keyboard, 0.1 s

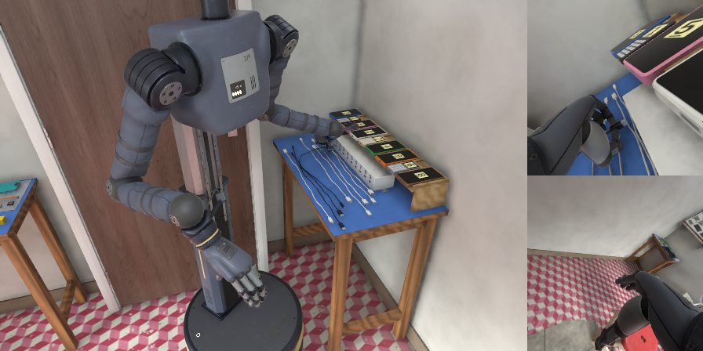R -89 651 548, 0 100 0, 88 0 -48, 96, tips 15 -12 123, 21 106 124, 4 106 125, -13 107 122, -28 104 102. L 255 810 1467, 5 97 22, 24 21 -95, 0, tips 17 -36 106, 19 -54 107, 7 -45 62, -10 -43 56, -22 -42 51. Base. Camera 830, -3 54 84, 100 5 0

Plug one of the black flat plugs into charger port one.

L> r7 s2 thumb 0 2 1 index -1 -1 1
